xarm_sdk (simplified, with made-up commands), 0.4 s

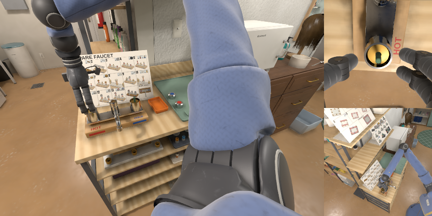R 660 -325 145, 0 0 -100, -84 55 0, 60, tips 0 -42 176, 15 41 178, -15 41 178. Base. Head -56 37. Camera 103 -78 520, 44 -66 -61, -83 -56 0
arm.set_servo_cartesian([659.9, -325.0, 144.8, 179.9, 0.1, -123.3])
arm.set_gripper_position(335)
arm.move_thumb(0.0, -42.0, 176.3)
arm.move_index(15.2, 40.7, 178.2)
arm.move_middle(-15.2, 40.6, 177.9)
base.move(0.0, 0.0, 0.0)
head.move(-56.1, 37.3)

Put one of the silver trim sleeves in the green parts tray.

arm.set_servo_cartesian([660.3, -325.6, 105.9, 180.0, 0.3, -123.2])
arm.set_gripper_position(340)
arm.move_thumb(0.0, -42.9, 176.3)
arm.move_index(15.2, 41.3, 178.2)
arm.move_middle(-15.2, 41.2, 177.9)
